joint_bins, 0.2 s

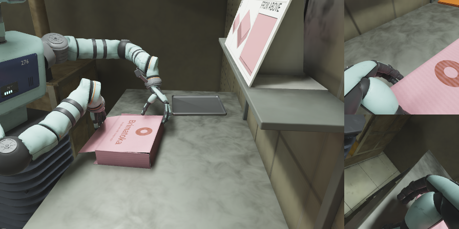R joints 68 25 -57 108 102 -85 3, 356 82 872, 1 0 -100, -29 96 -1, 47, tips 14 10 105, 18 69 106, 4 69 106. L joints 72 64 -60 101 98 -61 79, 554 137 917, -24 -50 -83, -97 6 24, 71, tips 12 3 104, 18 -81 105, 4 -81 105. Torso joints 203. Base. Camera 857 -648 1327, -26 87 -43, 96 28 0

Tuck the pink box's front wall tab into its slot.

127 129 129 132 118 130 126 148 128 128 128 128 128 128 127 128 128 128 128 128 128 128 128 128 222 128 128 128 128 128 128 128 128 128 128 128 128 128
